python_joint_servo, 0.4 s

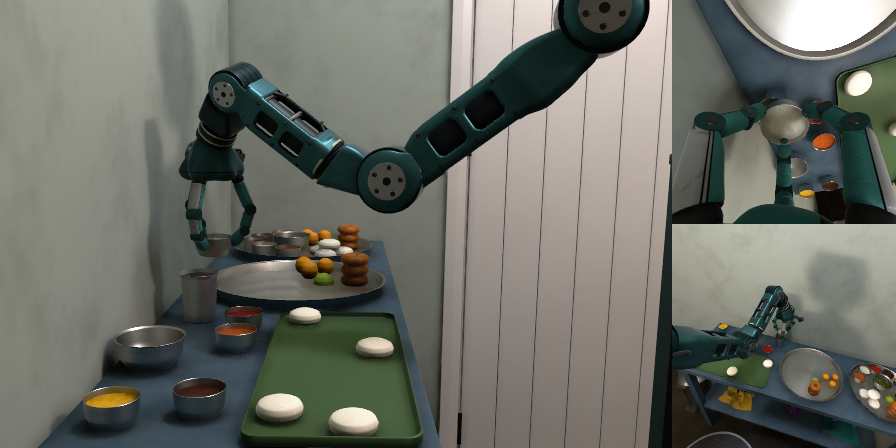R joints 9 44 82 -21 -91 -152, 622 -126 133, 0 0 -100, -72 69 0, 49, tips 0 -32 152, 29 17 152, -28 16 152. Torso joints 602. Base. Camera 343 953 323, 8 -99 -15, -100 -8 1
arm.servo_j([0.157, 0.775, 1.428, -0.371, -1.595, -2.661])
arm.gripper.move(0.049)
arm.move_thumb(0.000, -0.032, 0.152)
arm.move_index(0.029, 0.017, 0.152)
arm.move_middle(-0.028, 0.016, 0.152)
torso.move(0.602)
base.move(0.000, 0.000, 0.000)

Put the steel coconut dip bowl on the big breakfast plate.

arm.servo_j([0.338, 0.773, 1.416, -0.231, -1.522, -2.845])
arm.gripper.move(0.034)
arm.move_thumb(0.000, -0.024, 0.149)
arm.move_index(0.018, 0.010, 0.149)
arm.move_middle(-0.016, 0.010, 0.149)
